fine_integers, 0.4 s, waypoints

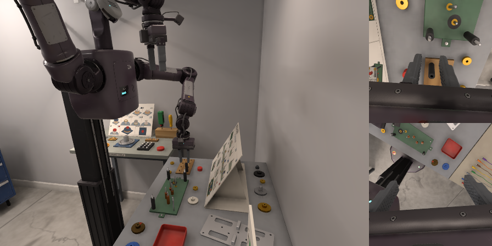R 333 -139 606, 0 1 -100, 59 -81 -1, 110. L 342 123 120, 0 0 -100, -100 0 0, 29. Base. Camera 579 -796 622, -23 93 -30, 97 22 -5
33332,-13918,60562,-29782,-9754,20,11000,34191,12285,12005,-22210,22186,25,2902,0,0,0

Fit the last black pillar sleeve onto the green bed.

33311,-13569,60595,-29800,-9760,26,11000,33297,19106,9851,-22239,22192,52,3035,-1,-2,0
